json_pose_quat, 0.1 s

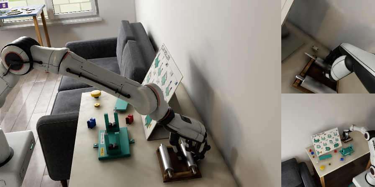R 806 -172 30, 0 0 -100, 100 0 0, 23, tips 21 44 176, 34 87 178, 9 88 178, -14 59 81, -31 59 74. Base. Camera 596 -1030 730, 6 89 -45, 99 -11 -8
{"arm": {"position": [0.806, -0.172, 0.030], "rotation": [0.003, -0.706, -0.708, -0.001], "gripper": 0.023, "thumb": [0.021, 0.044, 0.176], "index": [0.034, 0.087, 0.178], "middle": [0.009, 0.088, 0.178], "ring": [-0.014, 0.059, 0.081], "little": [-0.031, 0.059, 0.074]}, "base": [0.000, 0.000, 0.000]}

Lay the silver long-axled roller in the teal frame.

{"arm": {"position": [0.806, -0.172, 0.032], "gripper": 0.007, "thumb": [0.023, 0.066, 0.170], "index": [0.032, 0.075, 0.174], "middle": [0.009, 0.078, 0.174], "ring": [-0.015, 0.061, 0.079], "little": [-0.031, 0.060, 0.072]}}
